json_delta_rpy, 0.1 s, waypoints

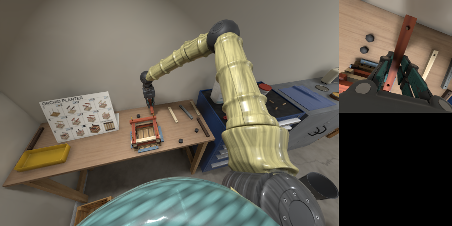R 828 -231 138, 1 0 -100, -20 -98 0, 21. Base. Head -27 46. Camera 123 -38 782, 62 -32 -72, -45 -89 0

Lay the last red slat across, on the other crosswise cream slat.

{"arm": {"position": {"x": -9.7, "y": 5.4, "z": 27.9}, "rotation": {"roll": -0.4, "pitch": 0.4, "yaw": -8.6}, "grip": 0.00}, "base": {"forward": -0.3, "left": 0.0, "turn_left": 0.0}}
